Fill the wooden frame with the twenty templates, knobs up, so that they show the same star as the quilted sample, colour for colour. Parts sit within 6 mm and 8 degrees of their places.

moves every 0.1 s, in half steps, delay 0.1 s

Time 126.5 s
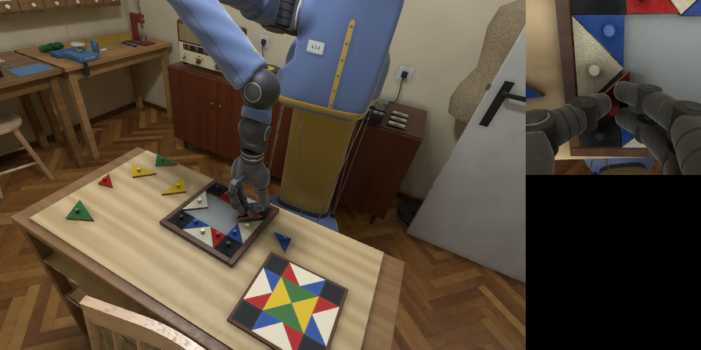C537 R503650406500600500416500555002t500486677i515510677m485513679e435501464

hold
hold
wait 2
R504498500
R506498499
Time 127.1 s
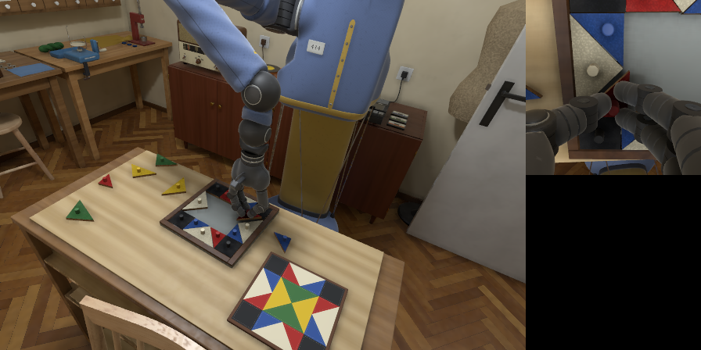C537 R503651406500600500417500555002t500486677i515510677m485513679e435502464

hold
hold
hold
R501498502500498500500
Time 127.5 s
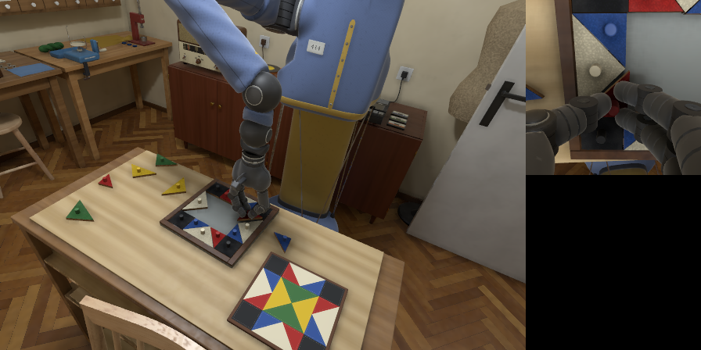C537 R503651406500600500417500555002t500486677i515510677m485513679e435502464

R501500502500496500500
R503506501
R503510501
R503508501
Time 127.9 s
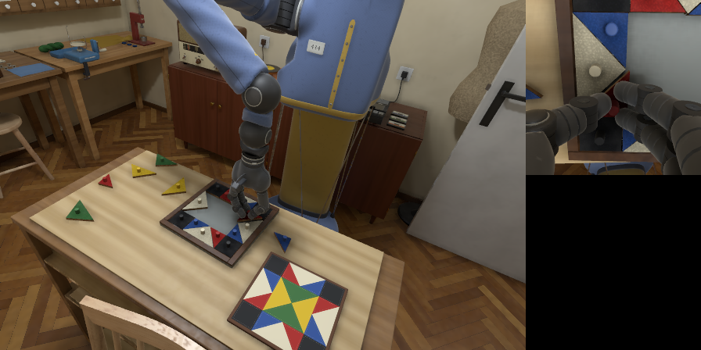C537 R503652406500600500416500554002t500486677i515510677m485513679e435503464

R505504502
R507502501
R509502500
R507502501
